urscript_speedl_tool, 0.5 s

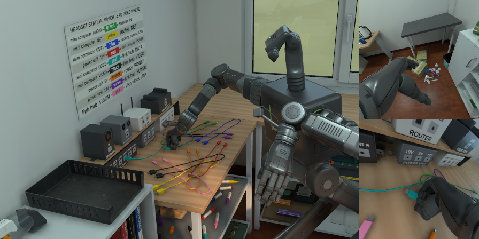R -91 912 1837, -15 99 -7, -43 0 90, 0, tips 18 38 106, 20 53 107, 7 44 67, -10 40 59, -21 40 54. L 191 636 1024, -40 91 8, 19 0 98, 96, tips 15 12 123, 21 -106 124, 4 -106 125, -13 -107 122, -28 -104 102. Base. Camera 907, -2 38 92, 100 6 0

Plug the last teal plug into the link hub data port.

speedl(in_tool([0.003, 0.008, -0.070, 0.00, 0.01, 0.05]), a=5) # right
rq_move(255) # right
set_thumb([0.000, 0.000, 0.000]) # right
set_index([0.001, -0.003, -0.001]) # right
set_middle([0.000, 0.001, -0.005]) # right
set_ring([0.000, 0.001, -0.002]) # right
set_little([-0.001, 0.002, -0.004]) # right
speedl(in_tool([0.000, 0.000, 0.000, 0.00, 0.00, 0.00]), a=5) # left
rq_move(0) # left
set_thumb([0.000, 0.000, 0.000]) # left
set_index([0.000, 0.000, 0.000]) # left
set_middle([0.000, 0.000, 0.000]) # left
set_ring([0.000, 0.000, 0.000]) # left
set_little([0.000, 0.000, 0.000]) # left
set_base([0.000, 0.000, 0.000])
